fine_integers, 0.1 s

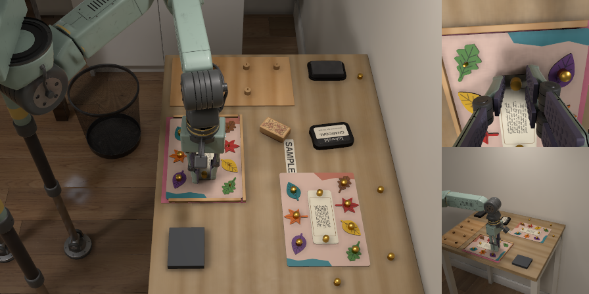R 573 -110 23, 0 0 -100, -100 5 0, 24. Base. Camera 602 -820 1016, 0 61 -79, 100 0 0
57269,-11044,2251,21631,-22765,15,2362,0,0,0

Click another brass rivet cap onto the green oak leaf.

57319,-11044,2751,21634,-22767,6,2361,-13,0,0
